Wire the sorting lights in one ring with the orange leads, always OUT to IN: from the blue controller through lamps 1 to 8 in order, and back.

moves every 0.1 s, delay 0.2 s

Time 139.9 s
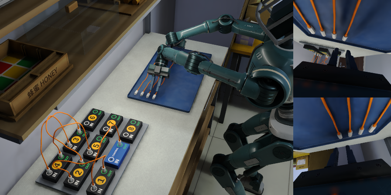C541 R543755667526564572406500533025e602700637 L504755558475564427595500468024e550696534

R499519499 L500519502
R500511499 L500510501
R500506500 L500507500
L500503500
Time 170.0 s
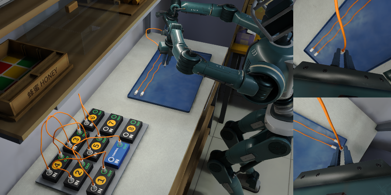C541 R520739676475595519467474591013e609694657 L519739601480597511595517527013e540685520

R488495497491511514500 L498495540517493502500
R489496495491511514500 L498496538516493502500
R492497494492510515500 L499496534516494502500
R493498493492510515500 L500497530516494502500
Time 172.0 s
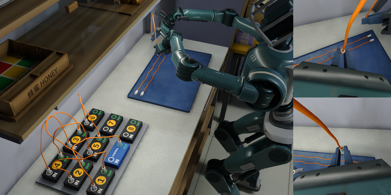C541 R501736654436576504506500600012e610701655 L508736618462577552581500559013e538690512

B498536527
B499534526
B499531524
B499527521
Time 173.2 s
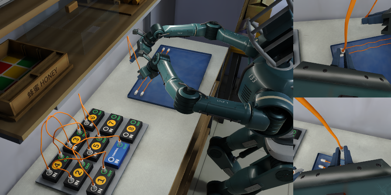C541 R473736596436576493489500599012e581701619 L487736562454577545570500572013e534690466

B507526520
B507530523
B508533526
B509536527
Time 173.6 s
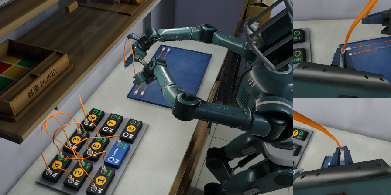C541 R465736582436576490485500599012e573701609 L480736549452577543566500575013e532690455

B509536528
B509536527
B508534526
B508531524
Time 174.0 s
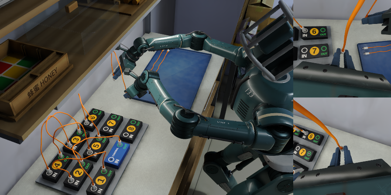C541 R452736554437576485477500597012e558701590 L470736523449577539560500580013e529690433

B507526521
B506521517
B504516513
B502510508
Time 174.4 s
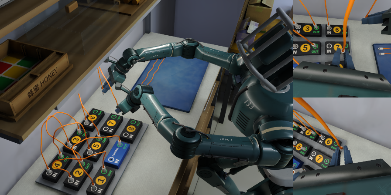C541 R443736529438576481470500595012e546701572 L463736498446576535554500584013e528690413

hold
hold
hold
hold
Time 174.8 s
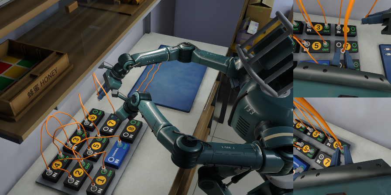C541 R440736519439576479467500595012e542701565 L461736489445576534552500585013e529690406

hold
hold
hold
R499502500 L498502501
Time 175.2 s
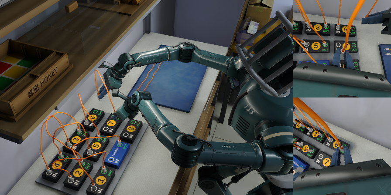C541 R441736520439576479468500595012e542701566 L461736490445577533552500585013e529690406

R492514498 L485514504
R484526497 L471526508
R483530497500501500500 L469530509
R488524498500501500500 L476524506
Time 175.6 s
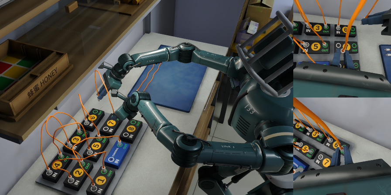C541 R439737520439576479468500595012e541702564 L459738490445577533552500585013e528692408

R494516499 L488517503
R498511499 L496513501
R500508500 L499508501
R500504500 L500504500
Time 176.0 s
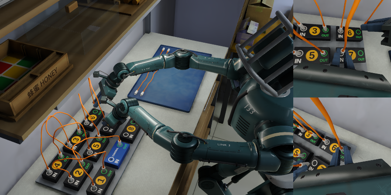C541 R434748518439576479468500595012e538707558 L449748493445577533552500585013e528700418

R500501500
hold
hold
hold
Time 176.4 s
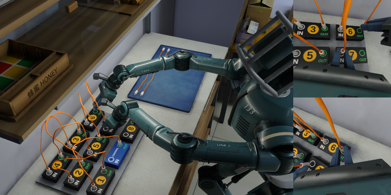C541 R434750518439576480468500595012e538708558 L449751493445577533552500585013e528701418

hold
hold
R500499501
hold
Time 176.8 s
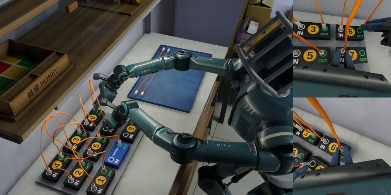C541 R434750518439576480468500595012e538708558 L449751493445577533552500585013e528701418

hold
hold
R501503501 L500503500
R501506501 L501507501
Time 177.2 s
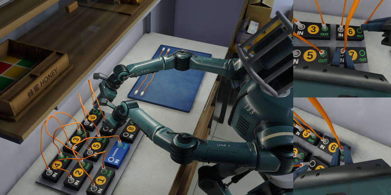C541 R434750518439576479468500595012e538708558 L449751493445577533552500585013e528701418

R501509501 L501510501
R500510500 L501509500
R500510500 L500509499
R501511501500500499500 L501510500500500499500
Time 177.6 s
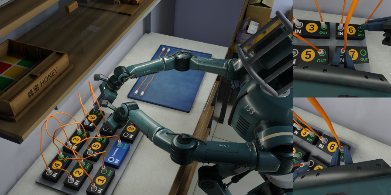C541 R434752519439576479468500595012e538709558 L449754493445577533552500585013e528703418

R501513501501500497500 L501513499499500498500
R502516501 L501514499498500497500
R502519501501500496500 L501516499
R502521501501500495500 L501516499498500496500
